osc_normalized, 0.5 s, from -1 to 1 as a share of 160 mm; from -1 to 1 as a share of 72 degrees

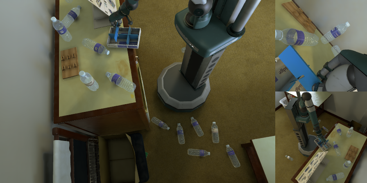R 418 -336 1066, -2 -19 -98, 84 -53 8, 0, tips 15 40 124, 21 54 125, 4 53 125. Base. Camera 613 508 2001, -8 -36 -93, -86 49 -12

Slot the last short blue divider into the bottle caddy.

[-0.009, -0.003, -0.088, 0.000, 0.000, 0.000, 1.00, 0.000, 0.000, 0.000, 0.000, 0.000, 0.000, 0.000, 0.000, 0.000, 0.000, 0.000, 0.000]
